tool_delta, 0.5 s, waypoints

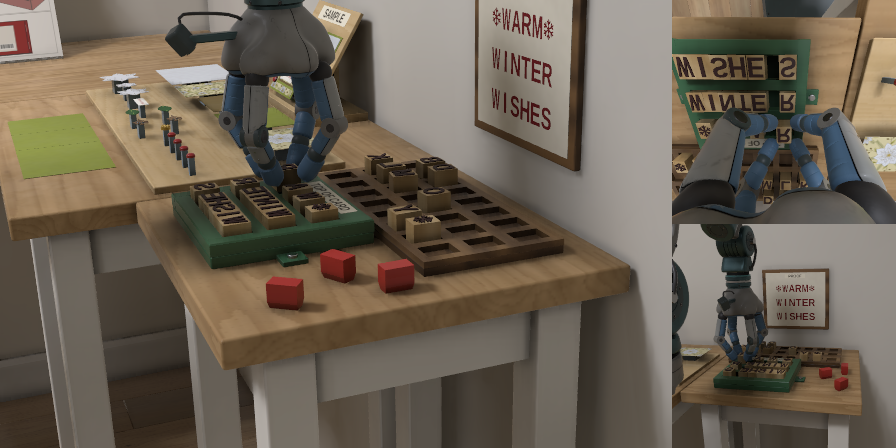R -64 287 1028, 0 100 0, 42 0 91, 30, tips 0 -24 157, 24 0 158, 0 24 158, -24 0 158. Base. Camera 337, -1 33 94, 100 4 0

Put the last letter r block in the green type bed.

R500500507500500500497t500501499i498500500m500499500r502500500 B500500500
